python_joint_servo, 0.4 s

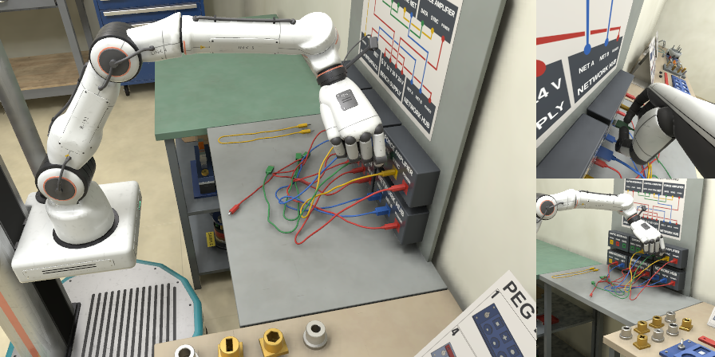R joints 4 27 68 -60 81 73, 768 -172 169, 28 2 -96, 7 -100 0, 1, tips 26 51 155, 26 82 157, 9 64 88, -14 62 79, -31 59 72. Torso joints 320. Base. Camera 428 -953 775, 11 78 -62, 99 -16 -3
arm.servo_j([0.076, 0.465, 1.188, -1.051, 1.407, 1.282])
arm.gripper.move(0.001)
arm.move_thumb(0.026, 0.051, 0.155)
arm.move_index(0.026, 0.082, 0.157)
arm.move_middle(0.009, 0.064, 0.088)
arm.move_ring(-0.014, 0.062, 0.079)
arm.move_little(-0.031, 0.059, 0.072)
torso.move(0.320)
base.move(0.000, 0.000, 0.000)

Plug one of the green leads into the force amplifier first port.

arm.servo_j([0.073, 0.483, 1.163, -1.053, 1.416, 1.276])
arm.gripper.move(0.000)
arm.move_thumb(0.027, 0.065, 0.147)
arm.move_index(0.028, 0.068, 0.149)
arm.move_middle(0.009, 0.064, 0.089)
arm.move_ring(-0.015, 0.061, 0.079)
